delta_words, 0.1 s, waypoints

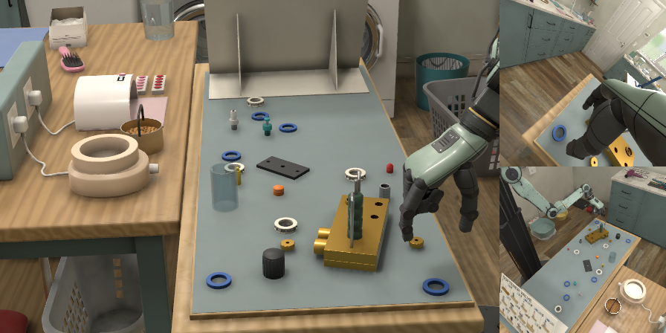R 274 682 1152, 0 100 0, -98 0 -21, 54, tips 19 5 149, 20 103 150, 8 53 89, -13 49 80. Base. Camera 808, -1 44 90, 100 3 0

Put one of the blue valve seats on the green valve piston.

R right 10 down 40 tipaway 1 close 2t501503500i500499500m501500500r500499500 B500500500
